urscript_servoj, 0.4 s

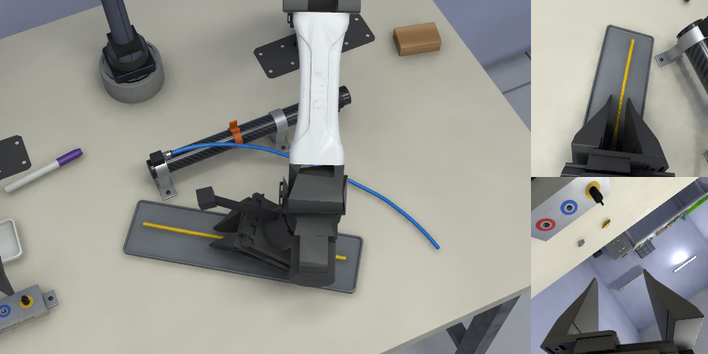R joints -21 -37 153 1 56 11, 352 -306 123, 89 25 -39, -7 90 42, 75. L joints 27 36 95 55 55 81, 333 13 18, -33 -48 -81, -83 56 1, 25. Camera 872 -133 1101, -48 20 -86, 41 91 -2
servoj([-0.3750, -0.6397, 2.6753, 0.0259, 0.9792, 0.1899]) # right
rq_move(0) # right
servoj([0.4656, 0.6257, 1.6591, 0.9576, 0.9521, 1.4080]) # left
rq_move(171) # left

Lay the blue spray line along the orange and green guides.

servoj([0.3870, 0.6208, 1.5748, 1.1368, 0.9601, 1.2807]) # left
rq_move(158) # left
